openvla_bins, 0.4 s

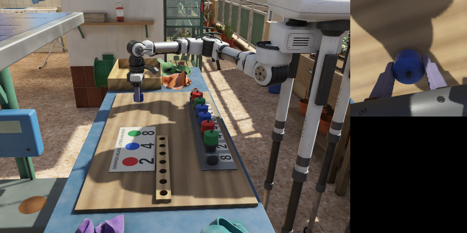R -169 -90 1355, -1 90 43, -4 43 -90, 45. Base. Camera 548, 0 -91 -42

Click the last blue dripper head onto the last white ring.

196 109 114 128 128 128 82 128 128 128
